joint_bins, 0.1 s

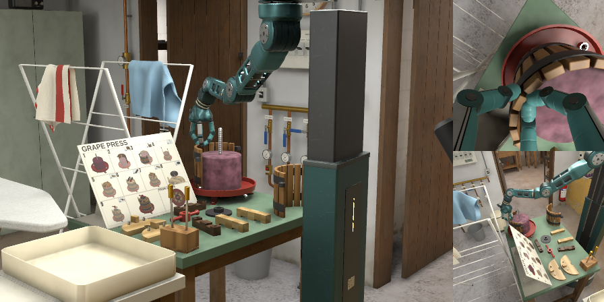R joints 32 51 46 18 -64 147, 603 -302 199, -6 -2 -100, -100 5 6, 5, tips 0 -20 152, 5 3 147, -6 3 147. Torso joints 777. Base. Camera -900 1703 621, 56 -81 -18, -82 -57 0

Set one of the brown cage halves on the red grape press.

128 128 128 128 128 128 14 128 128 128 128 128 128 128 128 128 128 128 128 128
